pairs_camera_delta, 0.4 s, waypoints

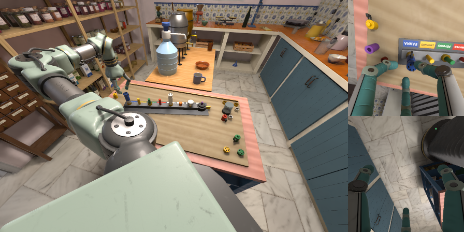R 512 375 70, 0 67 74, -48 -65 59, 142, tips 0 -82 147, 71 41 147, -71 41 147. L -318 -163 704, 0 67 74, 85 -39 35, 40, tips 0 28 146, 24 -14 146, -24 -14 146. Base. Head 61 48. Camera 572, 0 -67 -74

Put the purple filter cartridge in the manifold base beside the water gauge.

R: position x=-1 y=-1 z=+0 rotation rx=+0.1 ry=+0.0 rz=+0.0 | L: position x=-100 y=-1 z=+28 rotation rx=-0.2 ry=-7.9 rz=-9.0 thumb thumb_x=+0 thumb_y=+0 thumb_z=+0 index index_x=+0 index_y=+0 index_z=+0 middle middle_x=+0 middle_y=+0 middle_z=+0 | base forward=+0 left=+0 turn_left=+0.0
